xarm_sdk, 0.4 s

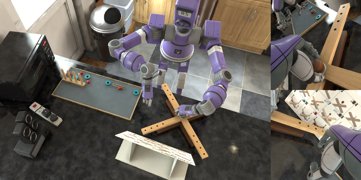R 538 -153 133, 0 0 -100, 99 17 0, 28, tips 16 18 107, 16 76 107, 6 44 74, -10 40 66. L 579 77 95, 0 1 -100, 21 98 1, 39, tips 15 -20 125, 24 -73 125, 6 -74 125, -10 -40 66. Base. Camera 1289 -107 1345, -56 -10 -82, -18 98 1
right.set_servo_cartesian([538.4, -152.8, 132.7, -179.9, -0.1, 99.9])
right.set_gripper_position(245)
right.move_thumb(15.9, 17.5, 106.9)
right.move_index(16.1, 76.5, 107.4)
right.move_middle(6.2, 43.9, 74.2)
right.move_ring(-10.0, 40.3, 65.9)
left.set_servo_cartesian([578.7, 77.2, 95.1, 179.4, -0.4, 168.0])
left.set_gripper_position(343)
left.move_thumb(15.1, -19.8, 124.5)
left.move_index(24.0, -73.4, 125.2)
left.move_middle(6.2, -73.7, 125.2)
left.move_ring(-10.3, -40.0, 65.8)
base.move(0.0, 0.0, 0.0)

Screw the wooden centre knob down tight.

right.set_servo_cartesian([538.2, -152.2, 132.6, -179.9, -0.1, 99.9])
right.set_gripper_position(243)
right.move_thumb(15.8, 17.4, 107.0)
right.move_middle(6.2, 43.9, 74.3)
right.move_ring(-10.0, 40.6, 65.4)
left.set_servo_cartesian([578.4, 77.4, 93.8, 179.3, -0.3, 213.8])
left.set_gripper_position(346)
left.move_thumb(14.9, -19.1, 124.5)
left.move_index(24.0, -73.5, 125.2)
left.move_middle(6.1, -73.5, 125.1)
left.move_ring(-10.3, -39.9, 65.8)
base.move(0.0, -0.1, 0.0)
